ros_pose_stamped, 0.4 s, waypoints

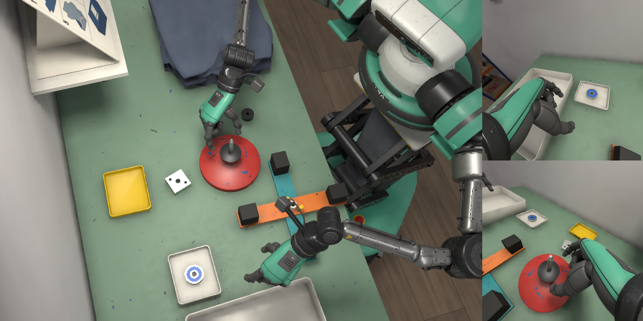R 518 -139 115, -2 42 -91, 100 5 0, 46, tips 15 5 125, 15 89 126, 6 43 74, -10 40 66, -22 39 59. L 635 191 153, 18 -38 -91, -90 -43 0, 40, tips 15 -9 125, 15 -85 126, 6 -43 74, -10 -40 66, -22 -39 60. Camera 879 400 1369, -26 -33 -91, -84 54 5
right_pose: {position: {x: 0.5176, y: -0.1387, z: 0.1150}, orientation: {x: -0.674, y: -0.706, z: -0.150, w: 0.157}}
right_gripper: {position: 0.0462}
right_thumb: {thumb_x: 0.0147, thumb_y: 0.0048, thumb_z: 0.1246}
right_index: {index_x: 0.0150, index_y: 0.0887, index_z: 0.1256}
right_middle: {middle_x: 0.0064, middle_y: 0.0432, middle_z: 0.0739}
right_ring: {ring_x: -0.0096, ring_y: 0.0403, ring_z: 0.0661}
right_little: {little_x: -0.0216, little_y: 0.0392, little_z: 0.0591}
left_pose: {position: {x: 0.6353, y: 0.1906, z: 0.1535}, orientation: {x: 0.825, y: -0.521, z: 0.185, w: 0.116}}
left_gripper: {position: 0.0398}
left_thumb: {thumb_x: 0.0151, thumb_y: -0.0092, thumb_z: 0.1246}
left_index: {index_x: 0.0153, index_y: -0.0846, index_z: 0.1257}
left_middle: {middle_x: 0.0062, middle_y: -0.0435, middle_z: 0.0742}
left_ring: {ring_x: -0.0099, ring_y: -0.0404, ring_z: 0.0660}
left_little: {little_x: -0.0217, little_y: -0.0388, little_z: 0.0598}

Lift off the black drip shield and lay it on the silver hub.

right_pose: {position: {x: 0.5154, y: -0.1172, z: 0.0853}, orientation: {x: -0.674, y: -0.706, z: -0.150, w: 0.157}}
right_gripper: {position: 0.0455}
right_thumb: {thumb_x: 0.0146, thumb_y: 0.0058, thumb_z: 0.1246}
right_index: {index_x: 0.0152, index_y: 0.0882, index_z: 0.1256}
right_middle: {middle_x: 0.0064, middle_y: 0.0433, middle_z: 0.0735}
right_ring: {ring_x: -0.0097, ring_y: 0.0403, ring_z: 0.0655}
right_little: {little_x: -0.0214, little_y: 0.0393, little_z: 0.0589}
left_pose: {position: {x: 0.6353, y: 0.1905, z: 0.1534}, orientation: {x: 0.825, y: -0.522, z: 0.184, w: 0.114}}
left_gripper: {position: 0.0400}
left_thumb: {thumb_x: 0.0150, thumb_y: -0.0093, thumb_z: 0.1246}
left_middle: {middle_x: 0.0062, middle_y: -0.0436, middle_z: 0.0745}
left_ring: {ring_x: -0.0099, ring_y: -0.0406, ring_z: 0.0654}
left_little: {little_x: -0.0215, little_y: -0.0388, little_z: 0.0598}
